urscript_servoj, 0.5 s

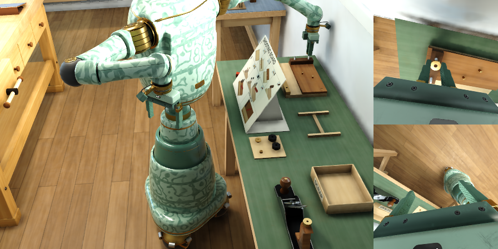R joints 111 86 -99 128 -124 118 -96, 329 -380 298, -1 0 -100, -99 -15 1, 110. L joints 74 87 -108 55 132 -68 25, 269 728 93, 0 0 -100, 69 -72 0, 24. Torso joints 388. Base. Camera 1230 -1176 1157, -57 57 -59, 73 68 -4
servoj([1.9415, 1.5022, -1.7286, 2.2368, -2.1586, 2.0532, -1.6775]) # right
rq_move(0) # right
servoj([1.2884, 1.5146, -1.8848, 0.9636, 2.3107, -1.1940, 0.4285]) # left
rq_move(199) # left
set_torso([0.388])
set_base([0.000, 0.000, 0.0000])

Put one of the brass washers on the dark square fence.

servoj([1.2768, 1.4954, -1.8881, 0.9377, 2.3270, -1.1881, 0.4151]) # left
rq_move(222) # left
